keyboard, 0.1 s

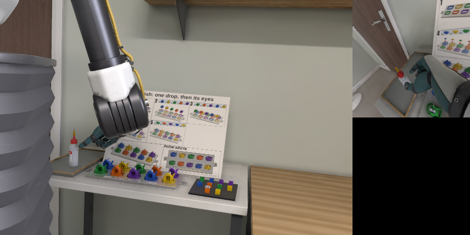R -289 247 1054, -80 59 1, 0 -2 100, 17, tips 15 24 125, 15 69 126, 6 43 74, -10 40 66, -21 39 60. Base. Camera 336, 1 13 99, 100 -6 0

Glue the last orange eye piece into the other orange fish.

> d17 s6 i2 q4 l3 x5
